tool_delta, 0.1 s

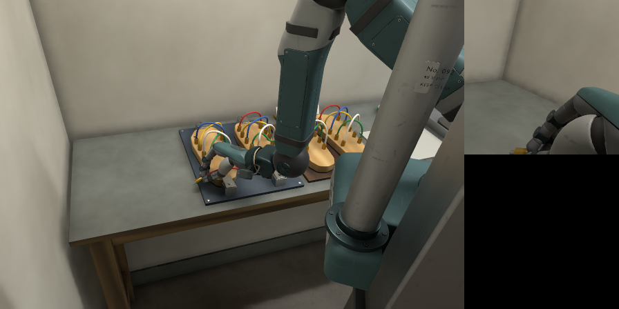R -33 573 650, -57 82 -1, -48 -33 82, 0, tips 16 39 124, 21 51 123, 4 52 123. Base. Camera 612, 4 61 79, 100 -6 0

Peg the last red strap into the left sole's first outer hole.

R511511466506495503500t501503499i499497499m500498499 B500500500
